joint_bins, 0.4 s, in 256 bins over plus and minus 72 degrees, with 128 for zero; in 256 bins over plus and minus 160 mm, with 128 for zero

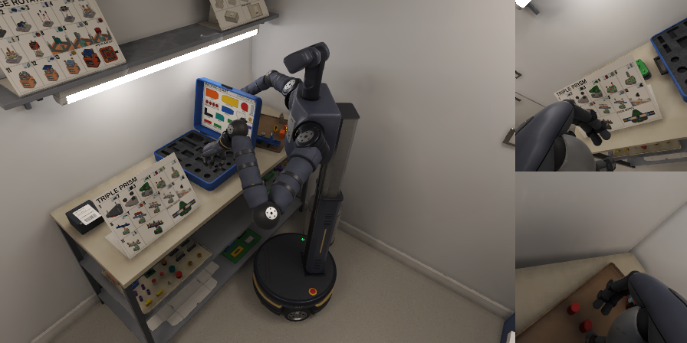R joints 50 74 -89 61 -131 56 -69, 384 -751 51, -1 -8 -100, -11 -99 8, 30, tips 15 24 124, 23 70 125, 7 69 125, -10 40 66, -21 39 60. L joints 58 53 -31 133 69 -100 41, 437 201 386, 0 0 -100, -94 34 0, 21, tips 15 -29 125, 24 -65 125, 7 -65 125, -10 -41 66, -21 -39 60. Torso joints 842. Base. Camera 328 1212 1192, -5 -77 -64, -100 4 2

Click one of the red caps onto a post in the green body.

124 122 127 121 128 123 130 48 128 132 128 128 124 128 128 124 128 128 128 128 128 128 128 128 128 128 128 128 128 128 57 128 128 128 128 128 128 128 128 128 128 128 128 128 128 128 128 128 128 128
